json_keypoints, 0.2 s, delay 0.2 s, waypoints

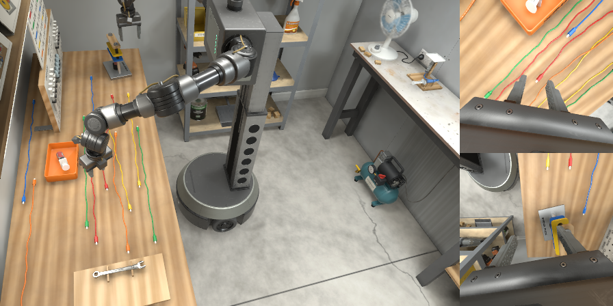R 486 -335 1095, 1 -1 -100, 96 27 1, 80. L 653 444 969, 13 -18 -97, -80 -60 0, 40. Base. Camera 466 1372 2050, -24 -64 -73, -97 23 12
{"right": {"points": [484.3, -333.5, 1215.2, 437.8, -348.5, 1094.7, 534.1, -321.2, 1095.7]}, "left": {"points": [636.5, 465.6, 1085.9, 628.4, 425.8, 969.1, 676.7, 461.8, 969.0]}, "base": [0.0, 0.0, 0.000]}

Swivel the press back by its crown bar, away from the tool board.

{"right": {"points": [471.6, -323.2, 1216.3, 424.0, -337.7, 1096.2, 520.3, -310.4, 1096.5]}, "left": {"points": [637.2, 465.3, 1086.3, 629.5, 426.4, 969.2, 678.0, 462.1, 969.6]}, "base": [-0.4, 0.0, 0.000]}
